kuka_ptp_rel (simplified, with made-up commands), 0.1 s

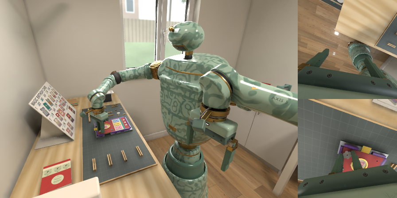R joints 80 51 -84 102 -135 100 1, 488 -258 50, 0 0 -100, 33 -94 0, 25. L joints 106 79 -77 135 153 -130 104, 336 319 250, -1 0 -100, -1 -100 0, 110. Torso joints 290. Base. Camera 661 496 555, -52 -76 -39, -83 56 1

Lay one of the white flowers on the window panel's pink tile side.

R: PTP_REL {A1 -0.09, A2 -0.17, A3 -0.02, A4 -0.13, A5 -0.06, A6 -0.08, A7 0.09}
R: GRIP(22.0)
